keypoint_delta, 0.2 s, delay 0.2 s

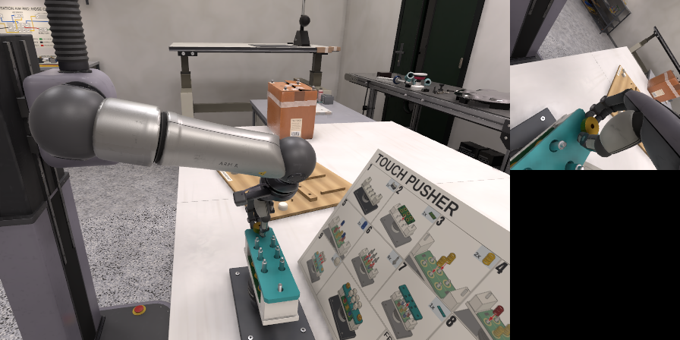R 14 356 544, 0 100 -1, -35 1 94, 20, tips 12 23 104, 20 55 105, 5 56 105, -8 35 48. Base. Camera 1220, 1 39 92, 100 -2 0

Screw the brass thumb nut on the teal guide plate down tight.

R499500499473501519527501486t503512497i498495498m500491496r500501499 B500500500
